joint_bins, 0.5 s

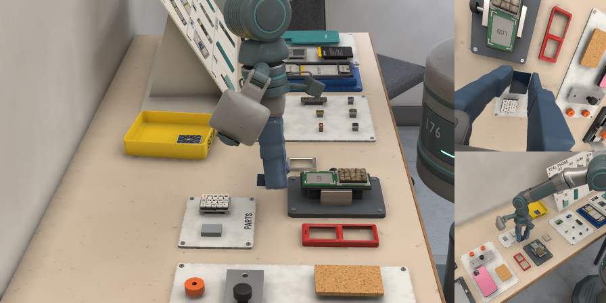R joints -13 43 85 16 51 32, 639 197 70, -1 22 -98, 49 85 19, 32. Torso joints 115. Camera 1088 1061 652, -35 -81 -48, -91 41 -3

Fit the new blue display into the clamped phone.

120 98 187 122 96 135 81 128
